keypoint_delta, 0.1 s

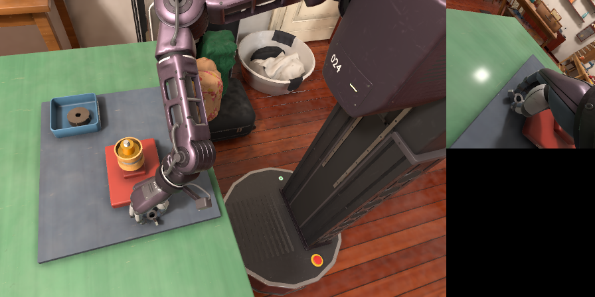R -90 627 231, 0 100 0, -92 0 -39, 16, tips 13 25 104, 20 53 105, 5 53 106, -8 33 53, -18 33 48. Base. Camera 653, 9 83 55, 99 -10 0

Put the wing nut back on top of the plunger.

R500495499486501495514501507t501511497i499497498m500493497r500500498l501500499
